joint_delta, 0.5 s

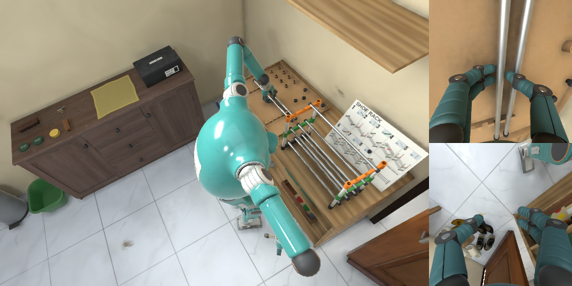R joints 51 85 -118 124 13 -34 26, 124 -392 636, -1 2 -100, 34 94 2, 59, tips 0 -39 145, 12 37 146, -12 37 146. L joints 71 102 -113 113 -134 24 79, 323 526 746, 29 10 -95, 90 32 31, 18, tips 0 18 146, 12 -17 147, -12 -17 146. Torso joints 464. Base. Camera -58 -638 2115, -4 55 -84, 98 -14 -14

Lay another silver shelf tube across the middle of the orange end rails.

R500500500500500500500501t500500500i500500500m500500500 L500500500500500501500482t500482494i500515496m500513496 B500500500
